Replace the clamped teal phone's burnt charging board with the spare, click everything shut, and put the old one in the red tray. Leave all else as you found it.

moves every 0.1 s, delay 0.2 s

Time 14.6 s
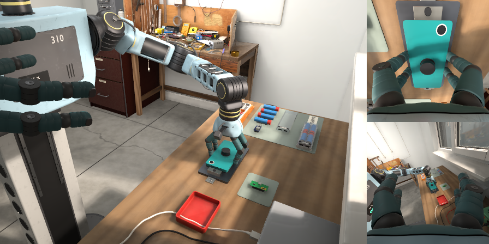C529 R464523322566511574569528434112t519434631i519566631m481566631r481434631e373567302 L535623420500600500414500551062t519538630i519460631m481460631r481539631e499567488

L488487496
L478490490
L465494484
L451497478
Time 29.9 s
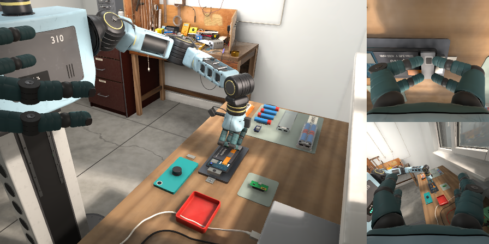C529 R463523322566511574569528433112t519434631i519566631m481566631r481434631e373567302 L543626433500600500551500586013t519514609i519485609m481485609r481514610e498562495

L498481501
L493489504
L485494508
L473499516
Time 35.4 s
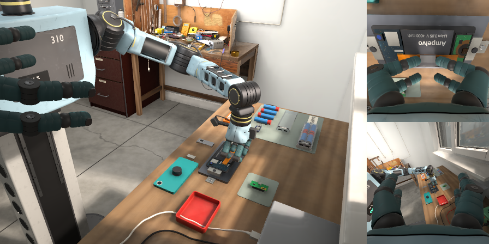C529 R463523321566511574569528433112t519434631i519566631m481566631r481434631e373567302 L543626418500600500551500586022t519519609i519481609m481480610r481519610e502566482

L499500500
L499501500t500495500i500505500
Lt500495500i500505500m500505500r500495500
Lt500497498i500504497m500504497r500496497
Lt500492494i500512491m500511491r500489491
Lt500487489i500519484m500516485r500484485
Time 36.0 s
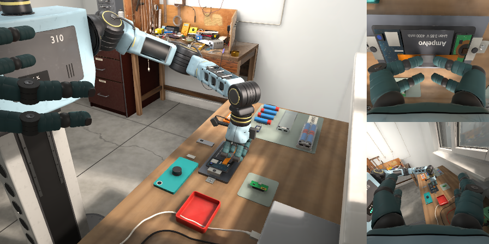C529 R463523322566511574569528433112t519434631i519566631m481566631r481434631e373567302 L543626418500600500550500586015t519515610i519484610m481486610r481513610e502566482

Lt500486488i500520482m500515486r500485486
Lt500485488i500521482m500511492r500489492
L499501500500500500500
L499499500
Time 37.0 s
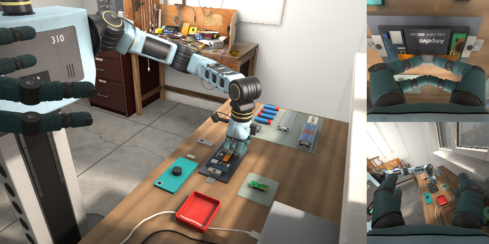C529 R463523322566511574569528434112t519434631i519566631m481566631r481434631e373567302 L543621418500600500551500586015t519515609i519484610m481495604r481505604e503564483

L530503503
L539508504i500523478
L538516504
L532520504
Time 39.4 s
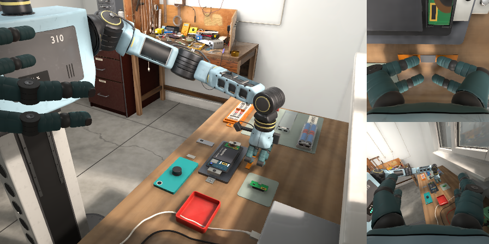C529 R463523321566511574569528434112t519434631i519566631m481566631r481434631e373567302 L562631419500600500551500586027t519522610i519478609m481484607r481516607e505566470

L498478501500499500500t500497500m500499501r500501501
L497473502500496500500
L496476505500489500500
L493484509500481500500
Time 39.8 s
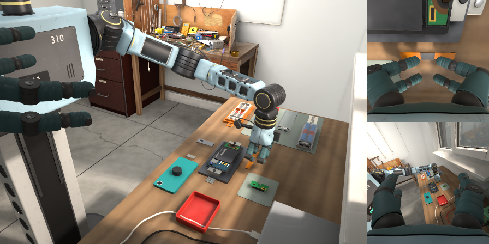C529 R463523321566511574569528434112t519434631i519566631m481566631r481434631e373567302 L562628419500600500550500586025t519520609i519480609m481481609r481518608e505565471

L489491514500471500500
L486497517500463500500e495500522
L484498519500457500500
L483500520500454501500
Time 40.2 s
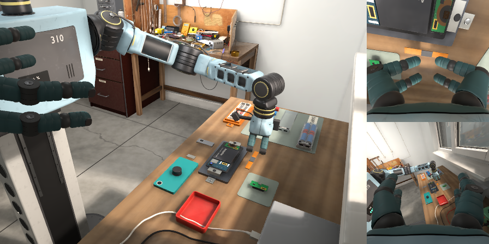C529 R463523321566511574569528434112t519434631i519566631m481566631r481434631e373567302 L559621423500600500527500596022t519519609i519481609m481481609r481519609e504564478

L483499520500453501500
L483500521500453500500
L483499521500453500500
L483500520500454500500
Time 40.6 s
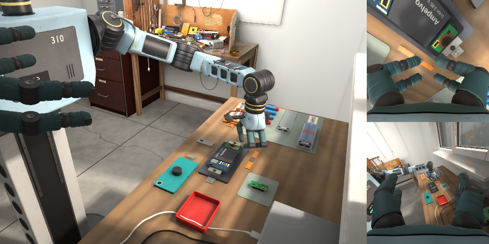C529 R463523322566511574569528434112t519434631i519566631m481566631r481434631e373567302 L554621428500600500480500598022t519519609i519481609m481481609r481519609e502564485

L484500518500458500500
L486502516500463500500
L490502512500472500500
L493502508499481500500
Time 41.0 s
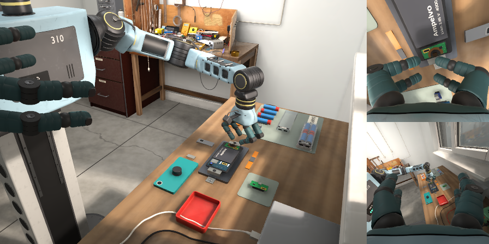C529 R463523322566511574569528434112t519434631i519566631m481566631r481434631e373567302 L548621436500600500428500569022t519519609i519481609m481481609r481519609e498563495

L496501505500490500500
hold
L499501501
hold
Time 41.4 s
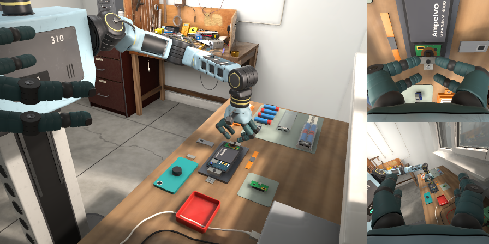C529 R463523322566511574569528434112t519434631i519566631m481566631r481434631e373567302 L546622439500600500414500552022t519519609i519481609m481481609r481519609e496563497

hold
hold
L499501500499500500500t500496500i500505500m500505500r500496500
L499503499t500497498i500505497m500505497r500495497
L499507499t500496500i500504500m500504500r500496500
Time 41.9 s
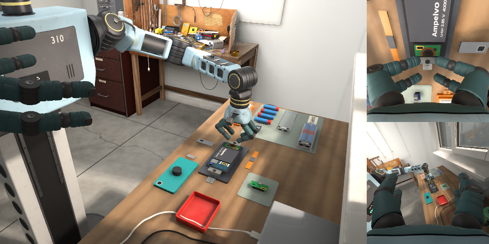C529 R463523322566511574569528433112t519434631i519566631m481566631r481434631e373567302 L546622439500600500414500551022t519519609i519481609m481481609r481519609e496563497

L499510500t500496498i500507496m500507496r500493496
L499510500t500499501i500501501m500500501r500500501
L499507500t500496498i500507497m500507497r500493497
Lt500501501i500498502m500498502r500502502
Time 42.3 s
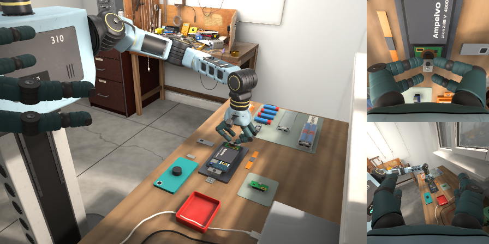C529 R463523322566511574569528433112t519434631i519566631m481566631r481434631e373567302 L546625438500600499414500551011t519514608i519487607m481487607r481513607e496564497

L500501501500500500500t500501501
hold
hold
Li500499501
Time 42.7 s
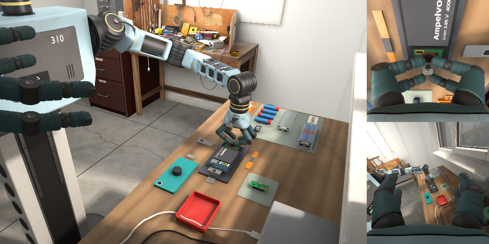C529 R463523322566511574569528433112t519434631i519566631m481566631r481434631e373567302 L546627438500600499414500551010t519513608i519488608m481488608r481512608e496564497

L499499500t500495501i500504501m500504501r500496501
Lt500495500
Lt500495500i500505500m500505500r500495500
Lt500495500i500505500m500505500r500495500
Lt500495500i500505500m500505500r500495500
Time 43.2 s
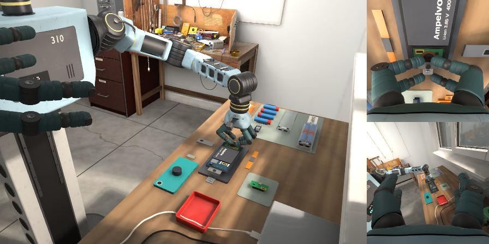C529 R463523322566511574569528433112t519434631i519566631m481566631r481434631e373567302 L546627438500600499414500551007t519511609i519488609m481488609r481512609e496564497

Lt500497500i500505500m500505500r500495500
Lt500499498i500502498m500501498r500499498
Lt500498497i500504496m500502497r500498497
hold
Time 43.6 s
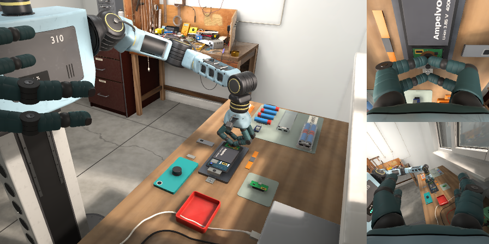C529 R463523322566511574569528433112t519434631i519566631m481566631r481434631e373567302 L546626438500600499414500551000t519507610i519492610m481493610r481507610e496564497

Lt500496498i500505497m500504498r500496498
hold
hold
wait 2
L499499501
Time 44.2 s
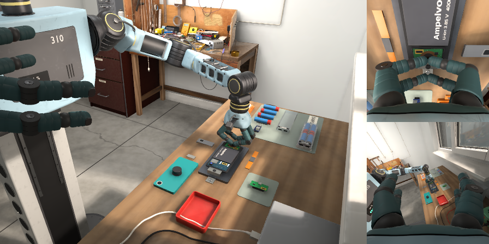C529 R463523322566511574569528433112t519434631i519566631m481566631r481434631e373567302 L546626438500600499414500551000t519508609i519492609m481494609r481506609e496564497

L499497501
L499494500
L497487495499500498500
L493481489498500496500e502492503
L486479476495500492500
L480482462492500488500
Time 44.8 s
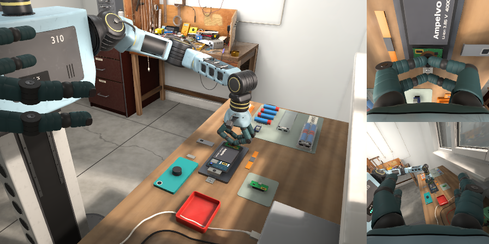C529 R463523322566511574569528433112t519434631i519566631m481566631r481434631e373567302 L546625438500600499414501551000t519507609i519492610m481494609r481506609e496564497

L473489447489500484500
L468495437488500483500
L465499432489500485500
L464500430492501490500
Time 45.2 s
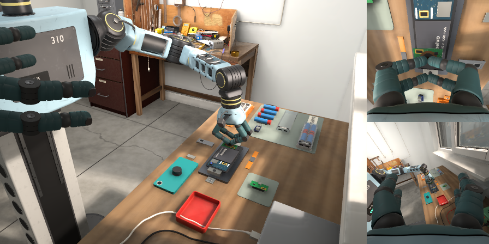C529 R463523322566511574569528434112t519434631i519566631m481566631r481434631e373567302 L539618424516598490415519550000t519507609i519492610m481494609r481506609e496564497

L465499429497501498500
L466499428502500505500
L467499428507500512500
L468500431511500516500
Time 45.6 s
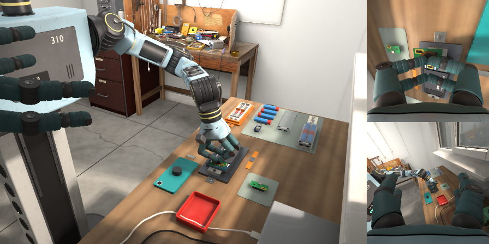C529 R463523322566511574569528433112t519434631i519566631m481566631r481434631e374567302 L527618399525595482418530548000t519507609i519492610m481494609r481506609e498574480

L471505439511501517500
L476511450510501515500
L483514467506500510500
L490513482503500506500
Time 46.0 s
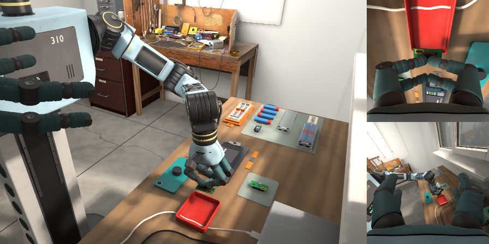C529 R463523321566511574569528433112t519434631i519566631m481566631r481434631e373567302 L518619378510599493414512550000t519507609i519492610m481494609r481506609e499577457

L496509494
L499505499
hold
hold
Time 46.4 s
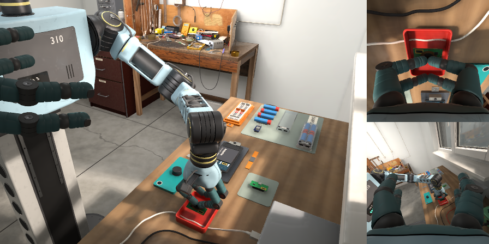C529 R463523321566511574569528433112t519434631i519566631m481566631r481434631e373567302 L513624369500600500414500551000t519507609i519492610m481494609r481506609e496577444

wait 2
L500500501500500500500
hold
L500502502
L500504502
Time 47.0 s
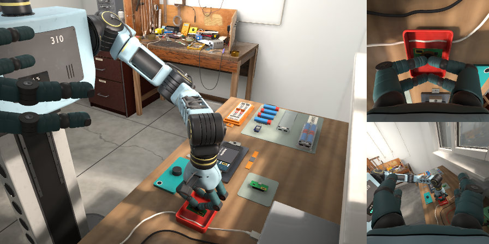C529 R463523321566511574569528434112t519434631i519566631m481566631r481434631e373567302 L513625369500600499414500551000t519507609i519492610m481494609r481506609e496577444

L500508502501499500500
L500511502
L499513502
L499512502e500500501
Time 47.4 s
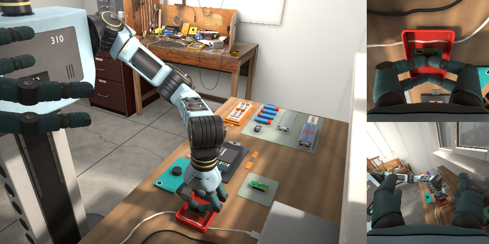C529 R463523321566511574569528434112t519434631i519566631m481566631r481434631e373567302 L513627369500600500414500550000t519507609i519492610m481494609r481506609e496577444

L499509501e500499501
hold
L500502501
hold
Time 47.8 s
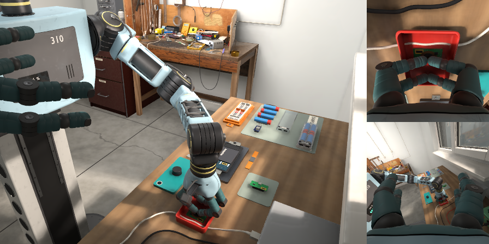C529 R463523321566511574569528434112t519434631i519566631m481566631r481434631e373567302 L513630369500600500413499550000t519507609i519492610m481494609r481506609e496578444

hold
Lt500498499i500504497m500502498r500498498
Lt500499499i500501499m500501499r500499499
Lt500501500i500499500m500499500r500501500
Lt500503500i500496500m500497500r500503500
Lt500506500i500494500m500495500r500505500
Lt500508500i500492500m500493500r500507500
Li500492500
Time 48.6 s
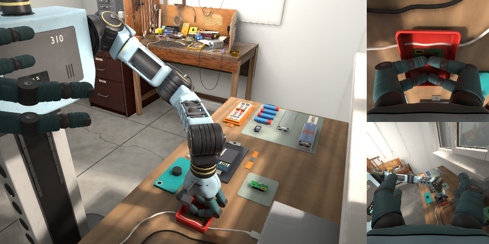C529 R463523321566511574569528434112t519434631i519566631m481566631r481434631e373567302 L513631369500600500413499550002t519509609i519490609m481492609r481508609e496578444

Lt500505500
L500499501i500495501
L500494501t500502501
L500487502499500499500t500500501i500499501
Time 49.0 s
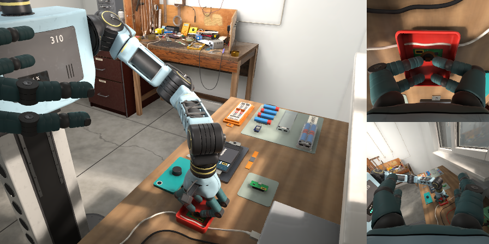C529 R463523321566511574569528434112t519434631i519566631m481566631r481434631e373567302 L513631369500600500413499550015t519515608i519484608m481486609r481514609e496577444

L503476504498500498500t500499500i500502500m500502499r500498499
L508469507496500496500t500497499i500505498m500504498r500496498
L520472514492500491500t500499500i500503500m500499500r500501500
L533480522488500486500m500499501r500501501
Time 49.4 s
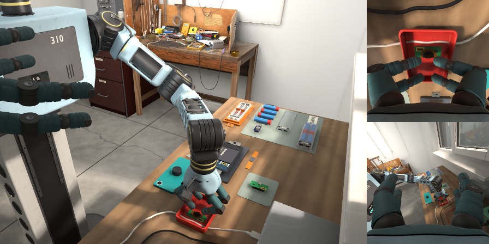C529 R463523321566511574569528434112t519434631i519566631m481566631r481434631e373567302 L513627370501600499414501550017t519516609i519483609m481486609r481514609e496577445

L548490531487501484500m500498501r500502501
L558496537488501486500
L566499539495501494500
L567501539503500502500
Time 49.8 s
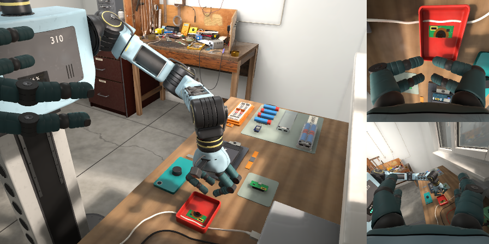C529 R463523321566511574569528434112t519434631i519566631m481566631r481434631e373567302 L526619377516598486415521549013t519515609i519486609m481486609r481514609e500575461

L564505535510500511500
L555511530514500516500
L539513522513500515500
L523512514509500510500
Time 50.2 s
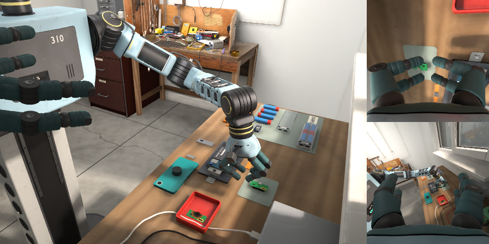C529 R463523322567511574569528433112t519434631i519566631m481566631r481434631e373567302 L549620389512599489415516550013t519515609i519486609m481486609r481514609e504570459

L510508508505500505500
hold
hold
L499501500
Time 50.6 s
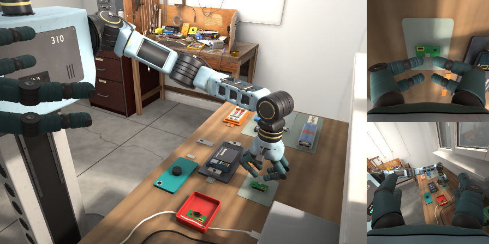C529 R463523321566511574569528433112t519434631i519566631m481566631r481434631e373567302 L558624394500600499414500551013t519515609i519486609m481486609r481514609e504565450

hold
hold
L499499501
hold
